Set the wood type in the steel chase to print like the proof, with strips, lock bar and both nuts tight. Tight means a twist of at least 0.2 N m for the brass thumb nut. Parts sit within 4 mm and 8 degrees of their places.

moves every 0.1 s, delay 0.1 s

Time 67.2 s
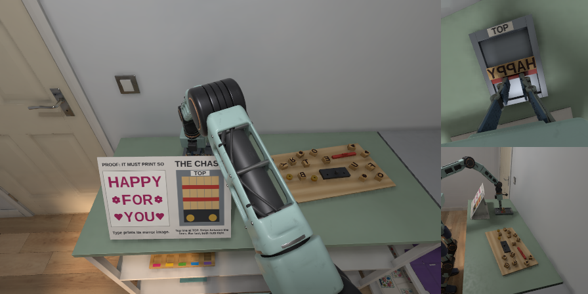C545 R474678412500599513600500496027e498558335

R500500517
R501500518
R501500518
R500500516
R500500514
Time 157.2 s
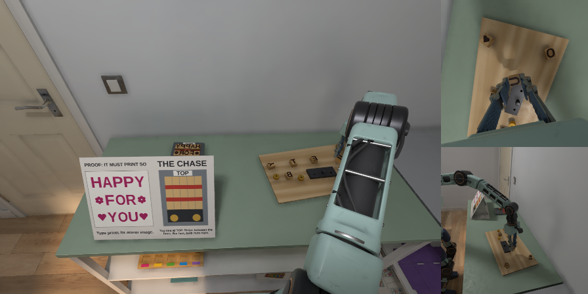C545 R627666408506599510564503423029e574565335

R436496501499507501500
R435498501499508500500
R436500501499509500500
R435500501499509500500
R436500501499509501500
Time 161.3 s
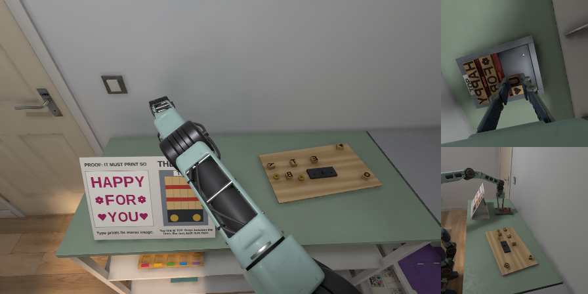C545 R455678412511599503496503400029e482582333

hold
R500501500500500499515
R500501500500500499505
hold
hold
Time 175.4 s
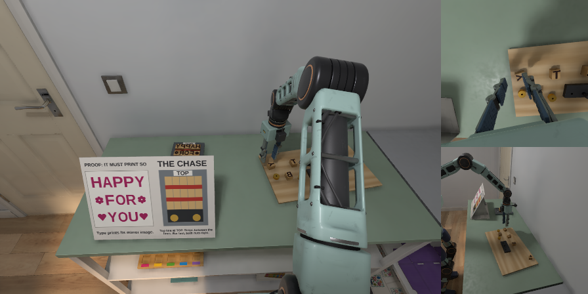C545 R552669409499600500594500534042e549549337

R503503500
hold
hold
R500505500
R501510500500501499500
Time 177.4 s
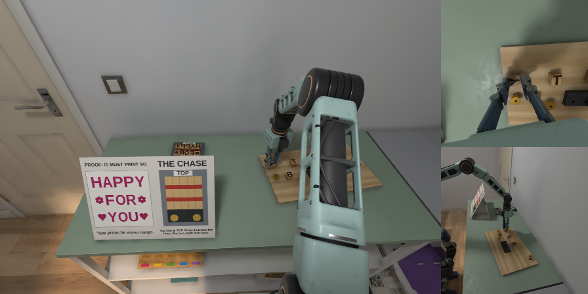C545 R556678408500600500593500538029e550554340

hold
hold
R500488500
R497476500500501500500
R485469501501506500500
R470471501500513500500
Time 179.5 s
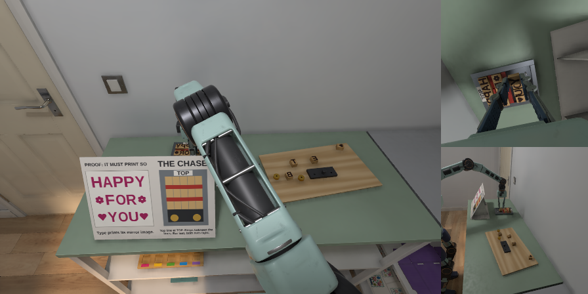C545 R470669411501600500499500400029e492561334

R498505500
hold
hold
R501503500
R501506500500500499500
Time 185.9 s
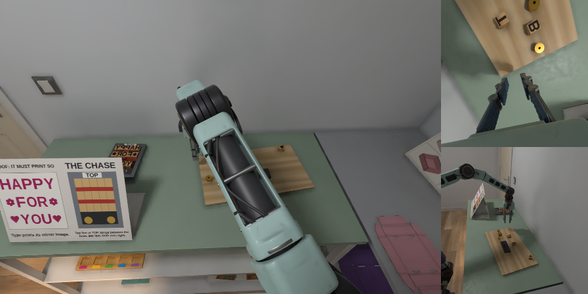C545 R475668413501600500499500400036e493561335

R557500511501478500500
R562499513502475500500
R564500513502473499500
R564500513501473499500
R563500513501473499500
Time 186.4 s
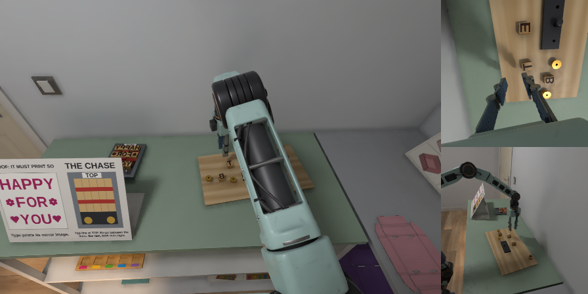C545 R506668419501600503539503408041e510556339

R564501513501473499500
R563501514502473498500
R562501514502473498500
R564501514502472498500
R564502513501473498500
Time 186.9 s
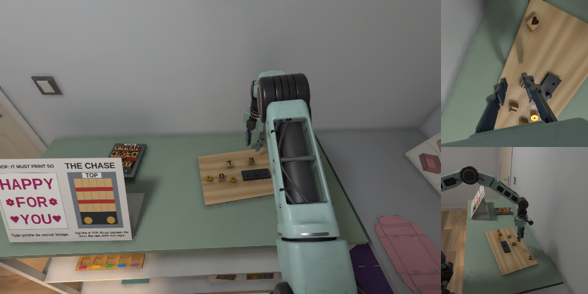C545 R540668426501600507579503438041e532559343

R559502512501477498500
R553504511501482498500
R539508509501490499500
R526512506501496499500
R511509503
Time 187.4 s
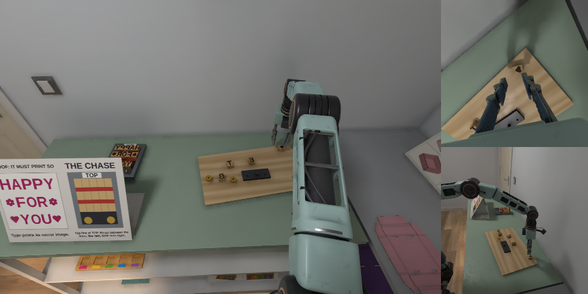C545 R570670432502600508596501471041e550571345

R503503501
hold
hold
R499505501501500500500
R499510502502500500500
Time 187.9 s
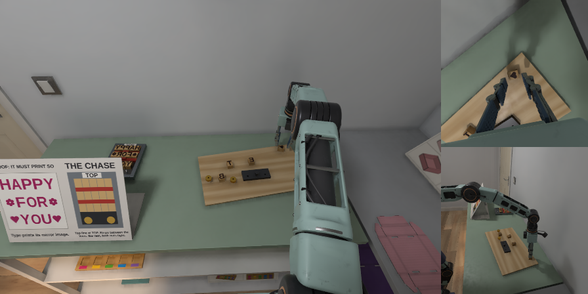C545 R573672433502600509596501472041e551574345

R500513503
R500511502
R500508501
R500504501
hold
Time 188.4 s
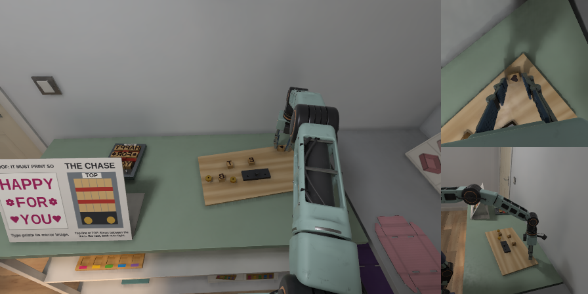C545 R573677434502599511596501472041e552578346

hold
R500500500500501500481
hold
hold
hold
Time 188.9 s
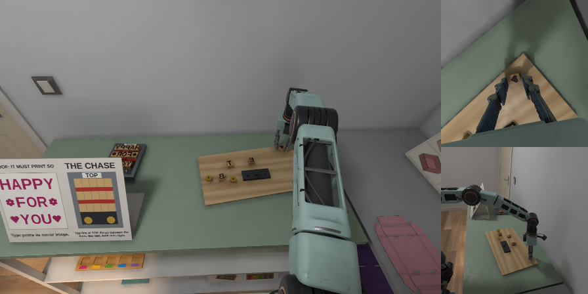C545 R573678434502599511596501471031e552578346

hold
hold
hold
R500500500500500500504
hold
hold
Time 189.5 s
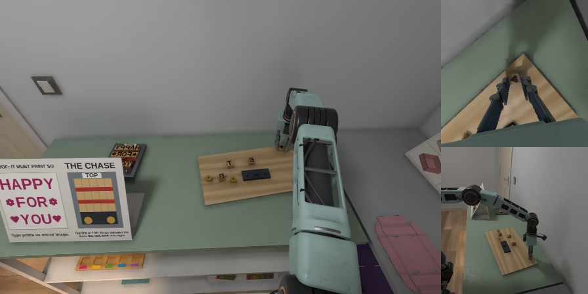C545 R573678434502599511596501471029e552578346

hold
hold
R500493500
R500485500
R500476500
R500472499
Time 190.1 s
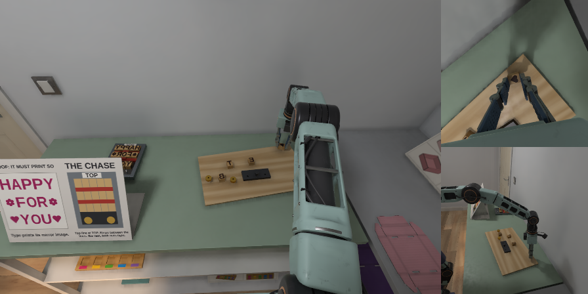C545 R573674434502599511596501471029e551576346

R500474500
R500481500
R500491500
hold
hold
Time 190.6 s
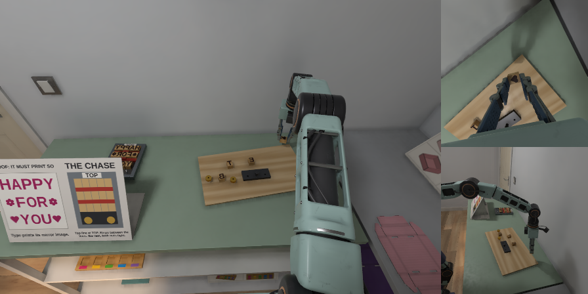C545 R573664434502599511596501471029e551569345

hold
hold
B500502500
B500505500
B500508500
B500512500
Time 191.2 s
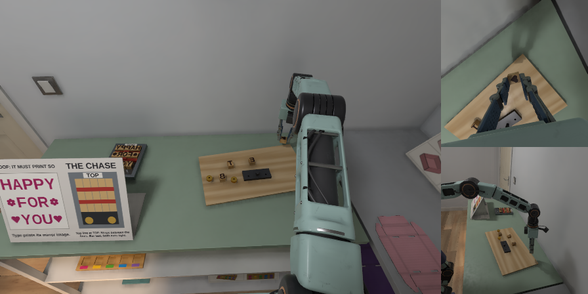C545 R572664434502599511596501471029e551569345

B500515500
B500518500
B500521500
B500524500
B500526500
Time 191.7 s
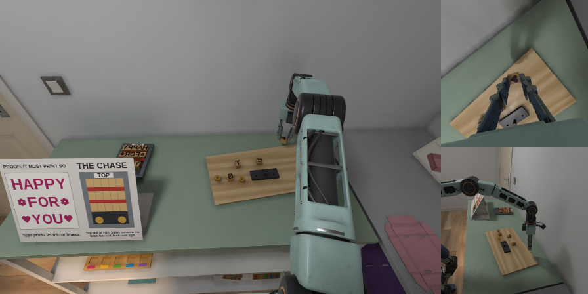C545 R572664434502599511596501471029e552569345

B500528500
B500531500
B499533500
B499534499
B500536499
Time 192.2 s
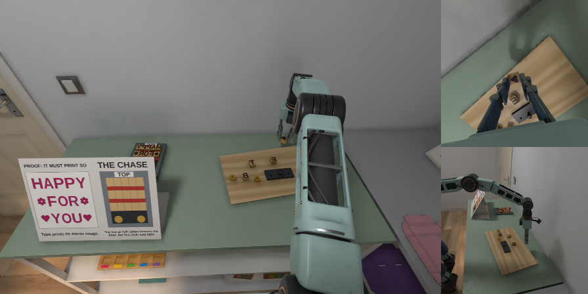C545 R573664434502599511596501471029e553569345

B500537500
B500539500
B500540500
B500540500
B500539500
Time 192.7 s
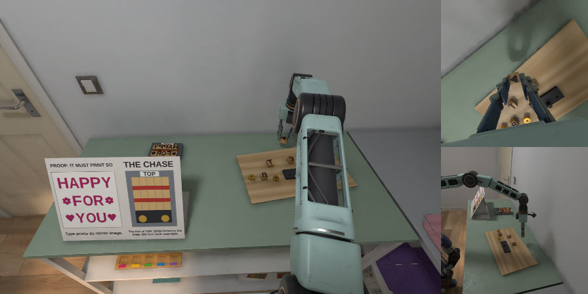C545 R573664434502599511596501471029e553569345

B500539500
B500538500
B500537500
R501500500 B499537500
B499535500
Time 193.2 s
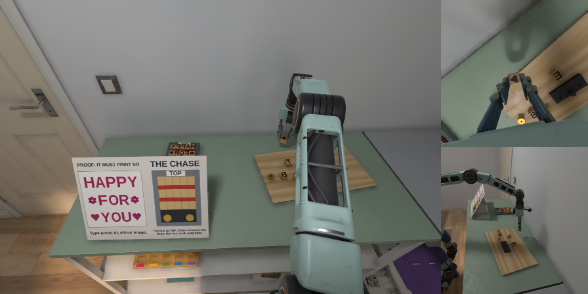C545 R572664434502599511596501471029e551569345

B500534500
B500532499
B500529499
B500527500
B500525500
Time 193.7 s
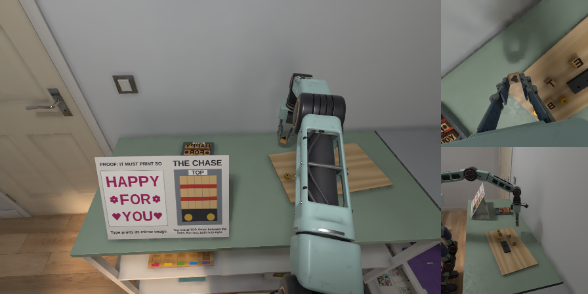C545 R573664434502599511596501471029e553569345

B500522500
B500520500
B500516500
B500513500
B500509500
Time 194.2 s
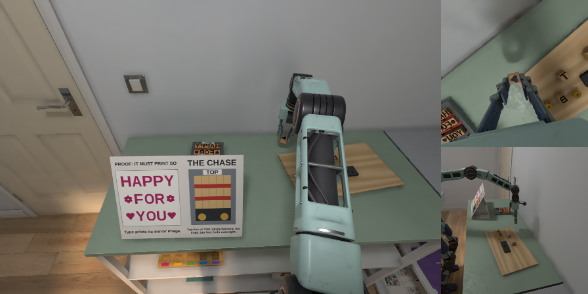C545 R573664434502599511596501471029e551569345

B500506500
hold
hold
hold
R490500497500498500500
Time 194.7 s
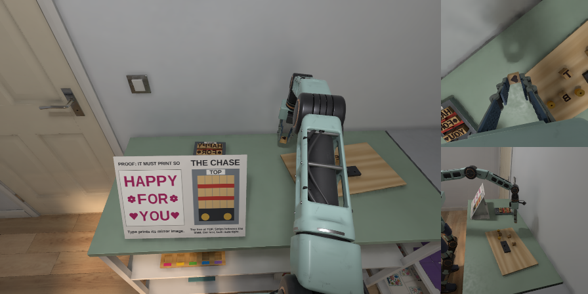C545 R573664434502599511596501471029e551569345

R477500493500494500500
R465499489499483499500
R459499487497472499500
R453500485497464500500
R450500484497459501500
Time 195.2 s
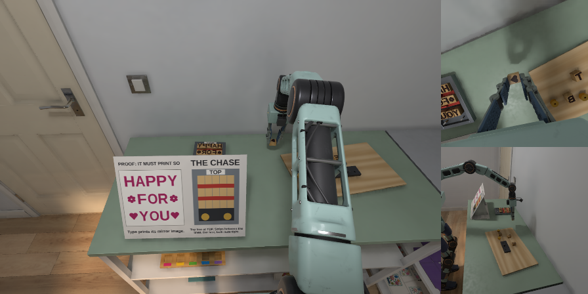C545 R557664429500600509600499502029e546561343

R450500484498457501500
R450501484498457501500
R448501484499456501500
R449501484499456502500
R450502484500457502500
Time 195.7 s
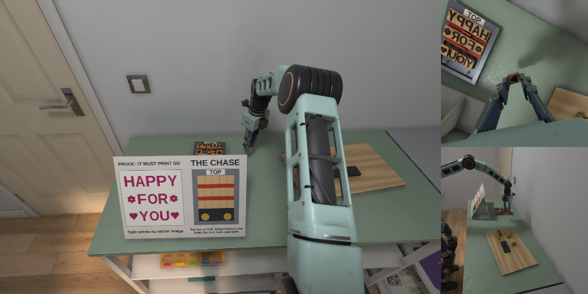C545 R529664420494600504567501574029e540553341

R451504485500458503500
R452505486501462503500
R457507487501469503500
R470511490501482502500
R483514494500492501500
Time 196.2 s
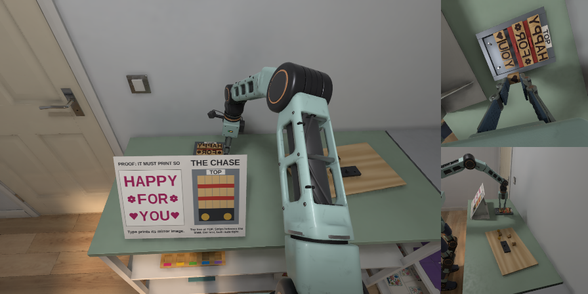C545 R504667413489599500506501600029e536553341

R493510498
R498504500
hold
hold
R500491500
R501484500
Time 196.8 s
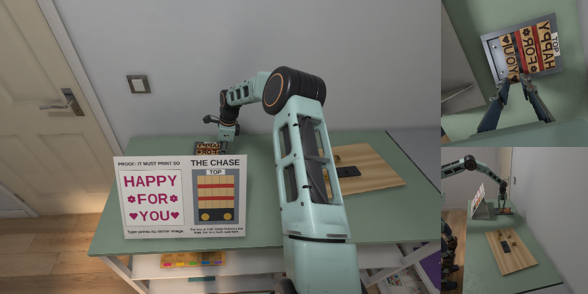C545 R501671412489599499502501600029e534555342

R505488501
R508498502
R506508502500501500500
R502514501
R500511500
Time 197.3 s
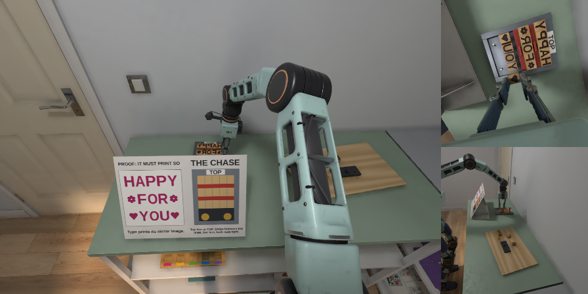C545 R504668412489599499503501600029e535553341

hold
hold
hold
R501503500
R501506500500499501500
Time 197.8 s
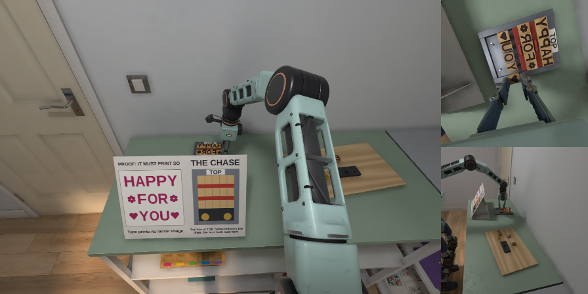C545 R504670412489599500503501600029e535555342

R501509500
R500510500
R496507500
R492503500
R490501500
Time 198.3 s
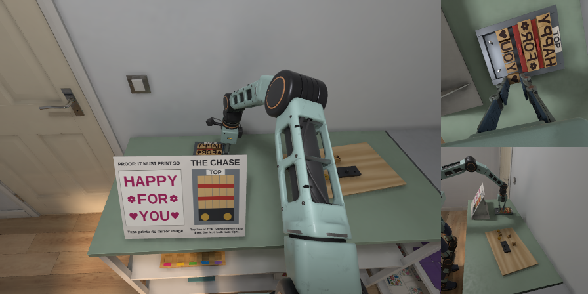C545 R504674412488599500502501600029e535557343

R491501500
R494500500
R497500500
R499501500
R500503500
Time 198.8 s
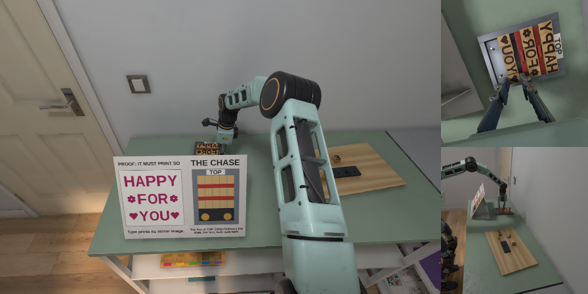C545 R500675412488599500502501600029e533558343

R500506500
R500508500
R500507500
R500505500
hold
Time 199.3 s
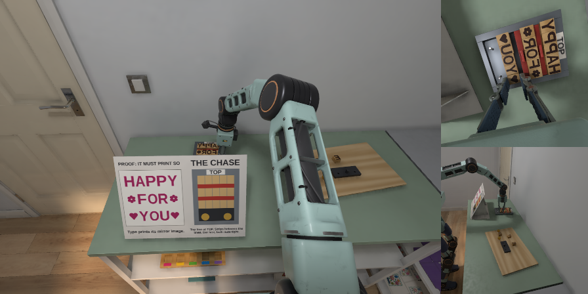C545 R500678412488599499502501600029e533560344

hold
hold
R500501501500500500515
R500501501500500500505
R500500500
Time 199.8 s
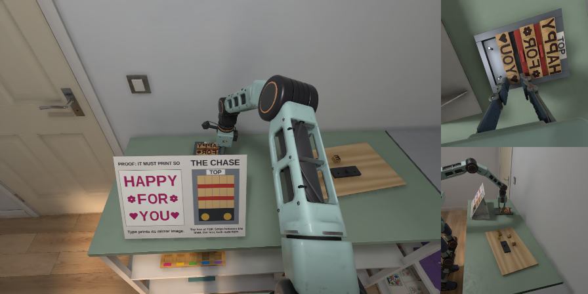C545 R500679413488599500503501600035e533561344

hold
hold
hold
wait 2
R501488500
R504476500
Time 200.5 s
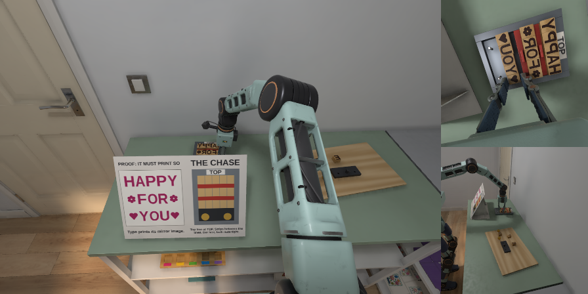C545 R500678413488599500502501600034e533560344

R521474498
R541481495499499499500
R556489494
R561494494500498499500
R562498493500498498500
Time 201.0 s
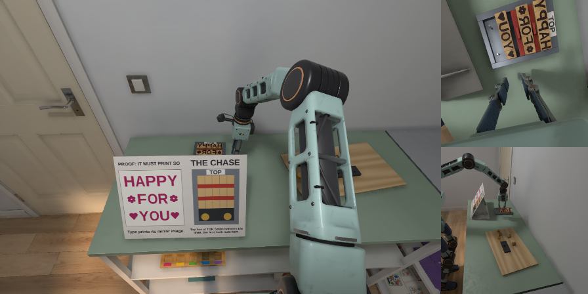C545 R518668410489599499501501600034e542551340

R564499494500498498500
R563501493500498498500
R564501493500498498500
R562500493500497498500
R563500494500497498500
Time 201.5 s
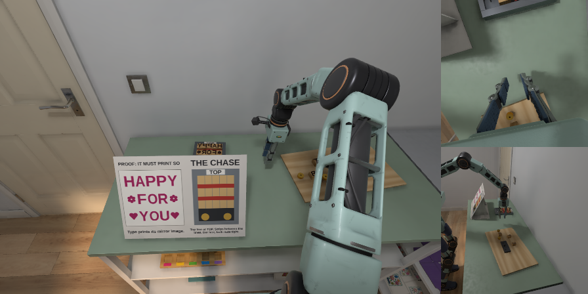C545 R553668407493600500497500600034e559549335

R563500494500498498500
R563500494500498498500
R563500494500498498500
R563500494500498498500
R564501493500498498500
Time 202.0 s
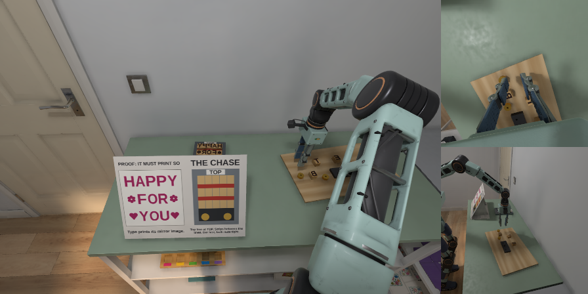C545 R587668403496600500493500600034e574553330

R563500493500498498500
R563501494500498498500
R562501494501498498500
R558503494501498498500
R553505495
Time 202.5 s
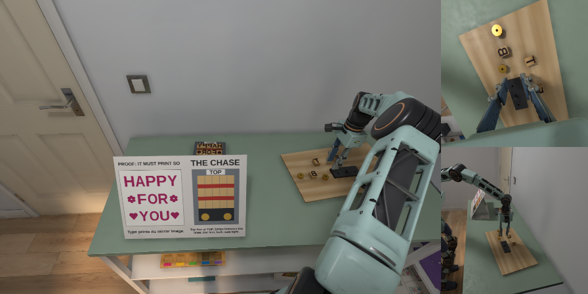C545 R621668400498600500489500599034e586564326

R540511497500499498500
R525514498
R511509499500500499500
hold
hold
